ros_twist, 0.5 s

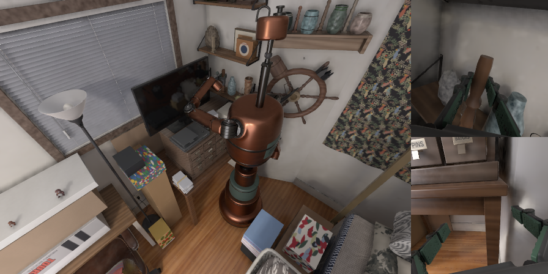R 163 -356 706, 98 14 -15, 17 -97 19, 138. L 583 -332 1460, 49 -86 -11, -87 -49 0, 32. Camera -500 924 2256, 54 -47 -70, -70 -71 -6

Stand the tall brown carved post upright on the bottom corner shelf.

right_twist: {linear: {x: 0.000, y: 0.000, z: 0.000}, angular: {x: 0.00, y: 0.00, z: 0.00}}
right_gripper: {position: 0.138}
left_twist: {linear: {x: 0.000, y: -0.001, z: -0.017}, angular: {x: 0.00, y: 0.00, z: 0.00}}
left_gripper: {position: 0.000}
